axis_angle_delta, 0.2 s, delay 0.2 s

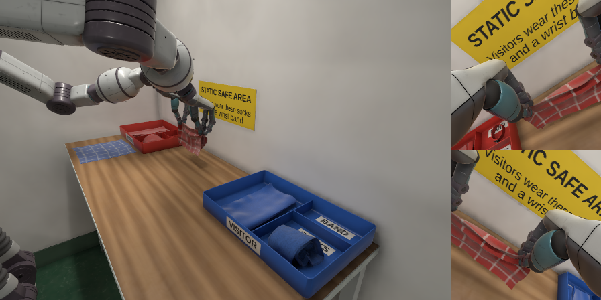R 779 -111 182, 3 0 -100, 100 5 3, 0, tips 22 47 154, 31 63 155, 6 59 154. L 782 83 183, 4 0 -100, -100 5 -4, 0, tips 20 -47 154, 30 -62 155, 5 -59 154. Base. Camera 262 -967 477, 56 75 -36, 80 -59 1

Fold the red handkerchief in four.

right position: -0.2 0.1 0.0; rotation: 0.05 -1.00 0.00 11.4; thumb: 0.3 3.6 -1.6; index: -0.3 -2.2 -1.0; middle: 0.1 -0.9 -0.5
left position: -0.2 0.0 0.2; rotation: -0.06 -1.00 0.00 11.1; thumb: 0.6 -3.6 -1.6; index: -0.2 2.3 -1.1; middle: 0.1 1.0 -0.5
base: 0.0 0.0 0.0
